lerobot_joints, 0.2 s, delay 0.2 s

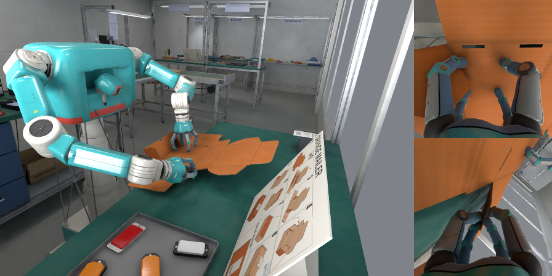R joints 49 35 -40 52 125 -55 -79, 618 -164 55, 29 88 -37, 22 32 92, 0, tips 0 -6 120, 13 0 124, 0 7 121, -9 0 123. L joints 63 27 -66 91 59 -88 -64, 468 78 16, 13 0 -99, 71 70 9, 76, tips 0 45 123, 44 0 123, 0 -44 123, -41 0 123. Torso joints 414. Base. Camera 933 -836 475, -34 86 -37, 92 39 5
{"right_j1.pos": 48.6, "right_j2.pos": 34.8, "right_j3.pos": -40.4, "right_j4.pos": 52.2, "right_j5.pos": 125.1, "right_j6.pos": -54.6, "right_j7.pos": -79.3, "right_grip.pos": 0, "right_thumb_x.pos": 0.0, "right_thumb_y.pos": -6.0, "right_thumb_z.pos": 120.4, "right_index_x.pos": 12.6, "right_index_y.pos": 0.0, "right_index_z.pos": 123.7, "right_middle_x.pos": 0.0, "right_middle_y.pos": 6.7, "right_middle_z.pos": 120.9, "right_ring_x.pos": -8.8, "right_ring_y.pos": 0.0, "right_ring_z.pos": 122.8, "left_j1.pos": 63.4, "left_j2.pos": 27.2, "left_j3.pos": -66.0, "left_j4.pos": 90.9, "left_j5.pos": 59.3, "left_j6.pos": -87.9, "left_j7.pos": -63.6, "left_grip.pos": 60, "left_thumb_x.pos": 0.0, "left_thumb_y.pos": 44.6, "left_thumb_z.pos": 122.9, "left_index_x.pos": 44.2, "left_index_y.pos": 0.0, "left_index_z.pos": 122.9, "left_middle_x.pos": 0.0, "left_middle_y.pos": -44.3, "left_middle_z.pos": 123.0, "left_ring_x.pos": -40.6, "left_ring_y.pos": 0.0, "left_ring_z.pos": 122.5, "t1.pos": 414.0, "forward.pos": 0.0, "left.pos": 0.0, "turn_left.pos": 0.0}

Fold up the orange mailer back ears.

{"right_j1.pos": 51.2, "right_j2.pos": 34.8, "right_j3.pos": -41.9, "right_j4.pos": 50.4, "right_j5.pos": 119.9, "right_j6.pos": -58.8, "right_j7.pos": -91.1, "right_grip.pos": 0, "right_thumb_x.pos": 0.0, "right_thumb_y.pos": 13.0, "right_thumb_z.pos": 106.0, "right_index_x.pos": -23.3, "right_index_y.pos": 0.0, "right_index_z.pos": 93.5, "right_middle_x.pos": 0.0, "right_middle_y.pos": -21.3, "right_middle_z.pos": 96.9, "right_ring_x.pos": 25.2, "right_ring_y.pos": 0.0, "right_ring_z.pos": 92.9, "left_j1.pos": 63.1, "left_j2.pos": 26.1, "left_j3.pos": -65.1, "left_j4.pos": 85.5, "left_j5.pos": 63.2, "left_j6.pos": -87.2, "left_j7.pos": -67.6, "left_grip.pos": 61, "left_thumb_x.pos": 0.0, "left_thumb_y.pos": 45.4, "left_thumb_z.pos": 122.1, "left_index_x.pos": 40.3, "left_index_y.pos": 0.0, "left_index_z.pos": 124.8, "left_middle_x.pos": 0.0, "left_middle_y.pos": -45.4, "left_middle_z.pos": 123.0, "left_ring_x.pos": -44.3, "left_ring_y.pos": 0.0, "left_ring_z.pos": 123.2, "t1.pos": 413.4, "forward.pos": -0.1, "left.pos": 0.0, "turn_left.pos": 0.0}
